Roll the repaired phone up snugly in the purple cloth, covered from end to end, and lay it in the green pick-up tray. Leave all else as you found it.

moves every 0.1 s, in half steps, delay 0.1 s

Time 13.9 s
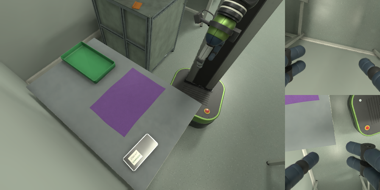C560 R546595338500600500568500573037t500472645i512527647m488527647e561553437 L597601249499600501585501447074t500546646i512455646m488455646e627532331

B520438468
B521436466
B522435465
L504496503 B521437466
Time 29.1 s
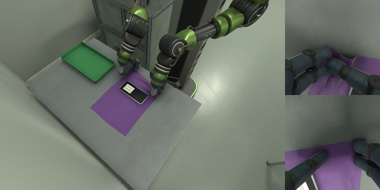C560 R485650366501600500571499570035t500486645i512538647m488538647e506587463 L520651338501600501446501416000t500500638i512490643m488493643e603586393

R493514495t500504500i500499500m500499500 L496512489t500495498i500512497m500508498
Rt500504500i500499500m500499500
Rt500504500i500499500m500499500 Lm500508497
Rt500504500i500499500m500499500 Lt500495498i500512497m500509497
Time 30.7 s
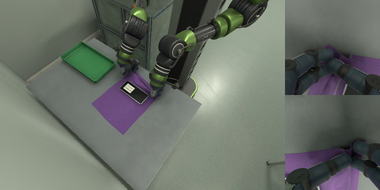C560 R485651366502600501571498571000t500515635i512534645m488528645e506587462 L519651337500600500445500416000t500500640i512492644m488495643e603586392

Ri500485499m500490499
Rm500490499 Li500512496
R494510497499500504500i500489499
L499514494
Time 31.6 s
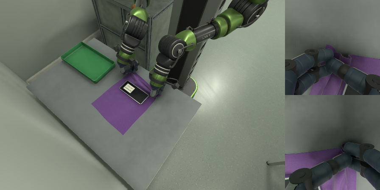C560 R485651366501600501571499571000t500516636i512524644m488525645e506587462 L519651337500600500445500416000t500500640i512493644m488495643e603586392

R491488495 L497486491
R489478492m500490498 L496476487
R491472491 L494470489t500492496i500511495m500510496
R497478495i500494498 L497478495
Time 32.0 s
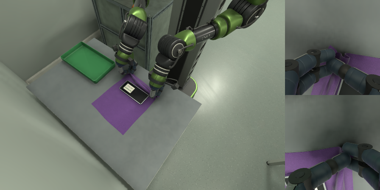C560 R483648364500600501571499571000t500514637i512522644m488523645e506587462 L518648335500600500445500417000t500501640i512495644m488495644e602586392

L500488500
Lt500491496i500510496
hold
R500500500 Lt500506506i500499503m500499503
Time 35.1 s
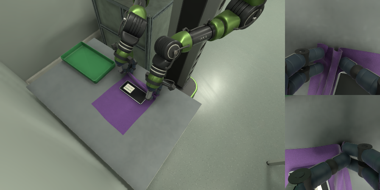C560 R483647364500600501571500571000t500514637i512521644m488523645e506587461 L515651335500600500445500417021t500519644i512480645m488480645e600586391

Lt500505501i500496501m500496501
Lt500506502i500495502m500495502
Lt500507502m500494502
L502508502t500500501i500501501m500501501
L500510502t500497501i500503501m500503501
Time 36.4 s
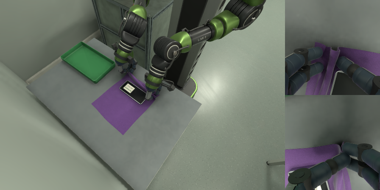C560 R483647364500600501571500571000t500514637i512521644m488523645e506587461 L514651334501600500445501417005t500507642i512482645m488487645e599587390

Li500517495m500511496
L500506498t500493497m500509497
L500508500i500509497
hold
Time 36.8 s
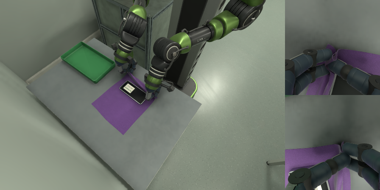C560 R483647364500600501571500571000t500514637i512521644m488523645e506587461 L514651334500600500445500417000t500503639i512491643m488490643e599587390

Lm500510497
Li500509497
hold
Lt500492497
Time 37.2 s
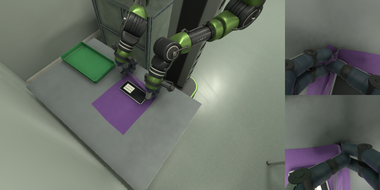C560 R483647364500600501571500571000t500514637i512521644m488523645e506587461 L514651334500600500445500417000t500503639i512491643m488491643e599587390

hold
L500504498i500510497
L500494498
L499482496t500492496m500511496
L495474493t500491496i500511496
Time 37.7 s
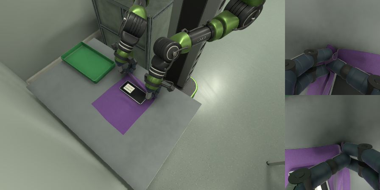C560 R483647364500600501571500571000t500514637i512521644m488523645e506587461 L514650334500600500445500417000t500503640i512492644m488491644e599587390

L493470491t500490495
Lm500511495
Li500511495
hold
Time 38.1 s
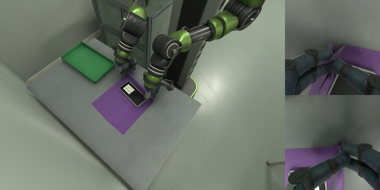C560 R483647364500600501571500571000t500514637i512521644m488523645e506587461 L513647332500600500445500417000t500503641i512492645m488491644e598587390

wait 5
R503504505500500498500t500501499i500494499 L502504502502498498500t500491496i500510496m500510496
R505510507503502496500t500489504i500498500m500496499 L505510505505498497500t500506501i500496500m500496500
R507514509t500471508i500503501m500501501 L507514507t500529506i500475503m500476503
R509514509t500461509i500506502m500505502 L511514510t500540505i500464502m500466502
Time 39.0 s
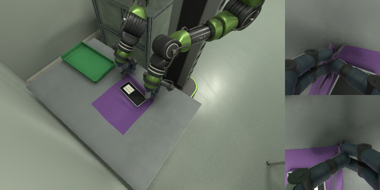C560 R483648364501600502571498570000t500510638i512520645m488521645e506587461 L513648333501600501446502416000t500505641i512491645m488490644e597587389

R512510512500500498500 L512512514502500500500m500469502
R516506517t500481501i500504501 L517508519t500521500
R519502523t500492500m500502500 L522502526i500492499
R524500528 L529500533
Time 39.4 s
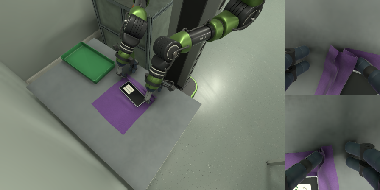C560 R485650366502600502571497570035t500474645i512526646m488526647e506587464 L516650335502600503446503416069t500543646i512457647m488457647e600586391

R531500535 L534500540
R537500538 L540500544
R538500542 L543500549
R540498544 L543498549
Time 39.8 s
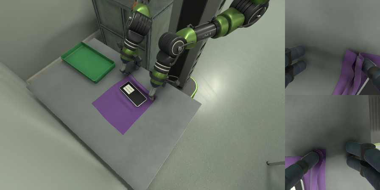C560 R490650372502600502571497570038t500472645i512527646m488527647e505586470 L521650342501600502446503416073t500546646i512455646m488456647e608585394

R541500547 L545500551
R542500545 L545500549
R538498542 L543500549t500499499
R534494540 L538492544
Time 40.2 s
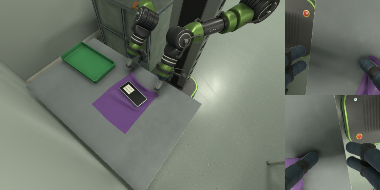C560 R497650380502600502571497570038t500472645i512527646m488527647e503584478 L529650350501600502446503416074t500547646i512455646m488456647e618582397

R526474530 L527470534
R513452520 L509444522500502500500
R487430504500504500500 L472432498500508500500
R461426490500506500500 L435436478500512500500
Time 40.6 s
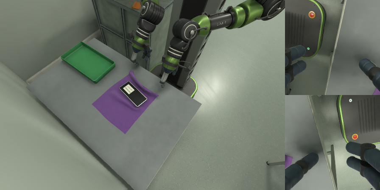C560 R501645385502600502571497570038t500472645i512527646m488527647e501583482 L533644356501600502445502416074t500546645i512455646m488456647e623581396

R433438474500510502500 L403456459500518500500
R415456463500512502500 L386476448498520500500
R405468459500514502500 L379488445498520502500
R403474457500516502500 L379492443498520502500
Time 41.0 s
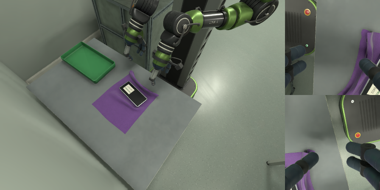C560 R490634380502600501575498566038t500472645i512527646m488527647e506585476 L517637349502600502437502423074t500546645i512455646m488456647e605586391

R407474460497514504500 L384492448500518502500
R415476463497514504500 L396494452500518502500
R433482472 L419494463500514502500
R454488481500508502500 L445494475498510502500
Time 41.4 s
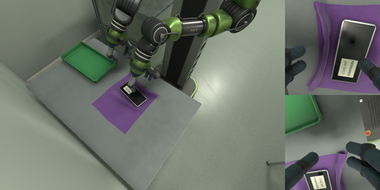C560 R474630373501600500581499559038t500472645i512527646m488527647e507586465 L497636339501600501429502430074t500546645i512455646m488456647e586587384

R477492490 L472496488
hold
hold
L502498502500500502500
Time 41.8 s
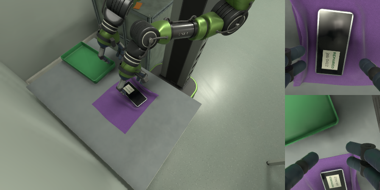C560 R469629371501600500582499557038t500472645i512527646m488527647e507587463 L491636337501600500426501432074t500546645i512455646m488456647e583587382

hold
hold
hold
L502504512497500504500
L504508525493498509500
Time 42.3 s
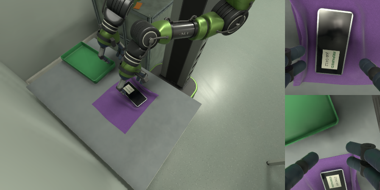C560 R469629371500600500582500557038t500472645i512527646m488527647e507587463 L491635337500600500426500432074t500546645i512455646m488456647e584587383

L515520535488496514500
L525530534483494516500
L528538531483494518500
L524542526485494516500
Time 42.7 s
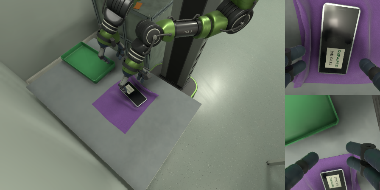C560 R469629371500600500582500557038t500472645i512527646m488527647e507587463 L493639342493599493428490431074t500546645i512455646m488456647e593587387

L516540515488496512500
L507536505493496509500
L495524493495498505500
L490516486
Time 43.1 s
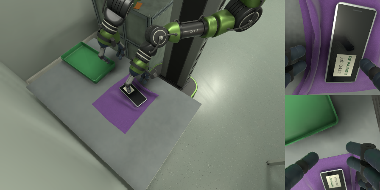C560 R469629371500600500582500557038t500472645i512527646m488527647e507587463 L496646344486598486431480430074t500546645i512455646m488456647e598587388

L487506482
L486504484
L491502491
L497504495
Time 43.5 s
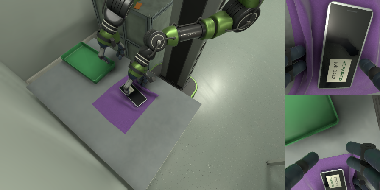C560 R469629371500600500582500557038t500472645i512527646m488527647e507587463 L493648341485598485432479430074t500546645i512455646m488456647e595587387

L500504500
L500502500
Lt500500501
hold
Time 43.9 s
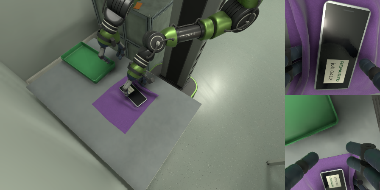C560 R469629371500600500582500557038t500472645i512527646m488527647e507587463 L493648341486598486432480430074t500546645i512455646m488455647e594587387

hold
L503502505
L509502509
L516502517
L523502524m500499500
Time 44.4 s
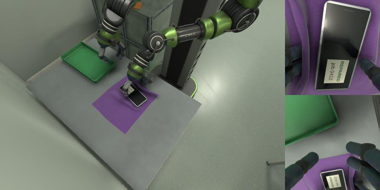C560 R469629371500600500582500557038t500472645i512527646m488527647e507587463 L493648341486598486432480430073t500546646i512455646m488457647e596587387

L528500531m500497500
L531500533
L531500535m500495500
L531502535
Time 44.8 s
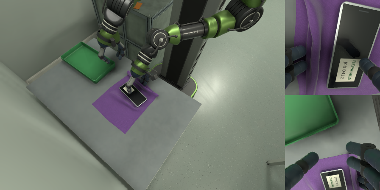C560 R469629371500600500582500557038t500472645i512527646m488527647e507587463 L497648346486598485432479430072t500546646i512456646m488457647e601586388

L529502533i500498501m500495500
L528502531
L523502524
L517502519i500497500m500495500
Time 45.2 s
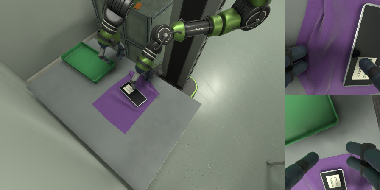C560 R469629371500600500582500557038t500472645i512527646m488527647e507587463 L502648351485598485432479430072t500546646i512457647m488456647e606586389

Li500496500
Lm500495500
Li500495500m500495500
Li500494500
Lm500494500
L504500503t500498500i500498500m500499500
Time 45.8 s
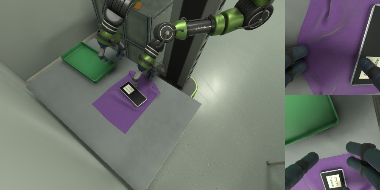C560 R469629371500600500582500557038t500472645i512527646m488527647e507587463 L503648353486598485432479430073t500546646i512457647m488455646e607585389

L504494503t500497500i500503500m500503500
L502484500502500498500t500498500i500499500m500501500
L492472489505502495500t500496500i500504500m500504500
L480466475510504489500t500500499i500499500m500501500
L464474456512506486500m500500501
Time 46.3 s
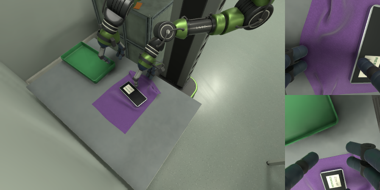C560 R469629371500600500582500557038t500472645i512527646m488527647e507587463 L503645352487598487431482430068t500543646i512459647m488458646e605586389

L452484442515508484500t500502500m500499500
L451494438515508484500t500501500
L454498442512506486500
L466498456510506489500
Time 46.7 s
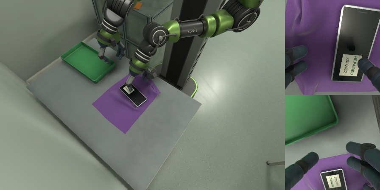C560 R469629371500600500582500557038t500472645i512527646m488527647e507587463 L495643342496600496427495432070t500544645i512457647m488457647e590587385

L478498470
L490496486503502496500
L497498495
L500498500500500500500
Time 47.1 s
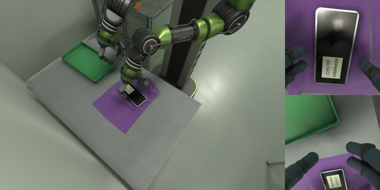C560 R469629371500600500582500557038t500472645i512527646m488527647e507587463 L491643337501600500425501434070t500544645i512457647m488457647e584587383

hold
hold
L502514502
L500526502
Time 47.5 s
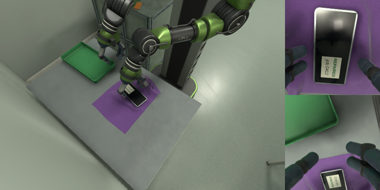C560 R469629371500600500582500557038t500472645i512527646m488527647e507587463 L491643337500600500425500434070t500544645i512457647m488457647e584587383

L502532502
L500526500
L502522500
L500518500
